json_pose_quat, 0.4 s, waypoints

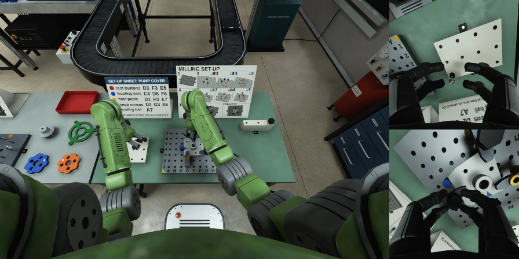R 501 5 88, 0 0 -100, -87 50 0, 24, tips 18 -20 147, 18 20 147, -18 20 147, -18 -20 147. L 427 301 119, 0 0 -100, 34 94 0, 34, tips 19 25 131, 18 -25 130, -18 -26 131, -18 25 131. Base. Head 0 60. Camera 100 1 817, 50 0 -87, 0 -100 0
{"right": {"position": [0.501, 0.005, 0.088], "rotation": [0.001, 0.500, -0.866, 0.000], "gripper": 0.024, "thumb": [0.018, -0.020, 0.147], "index": [0.018, 0.020, 0.147], "middle": [-0.018, 0.020, 0.147], "ring": [-0.018, -0.020, 0.147]}, "left": {"position": [0.427, 0.301, 0.119], "rotation": [0.001, 0.172, 0.985, -0.001], "gripper": 0.034, "thumb": [0.019, 0.025, 0.131], "index": [0.018, -0.025, 0.130], "middle": [-0.018, -0.026, 0.131], "ring": [-0.018, 0.025, 0.131]}, "base": [0.000, 0.000, 0.000], "head": [-0.001, 1.046]}

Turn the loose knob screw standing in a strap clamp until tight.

{"right": {"position": [0.501, 0.004, 0.088], "rotation": [0.003, 0.832, -0.555, 0.000], "thumb": [0.018, -0.020, 0.146], "index": [0.018, 0.021, 0.146], "ring": [-0.018, -0.021, 0.146]}, "left": {"position": [0.427, 0.300, 0.120], "rotation": [0.002, 0.172, 0.985, -0.002], "thumb": [0.018, 0.025, 0.131], "index": [0.018, -0.025, 0.131]}, "head": [-0.001, 1.045]}
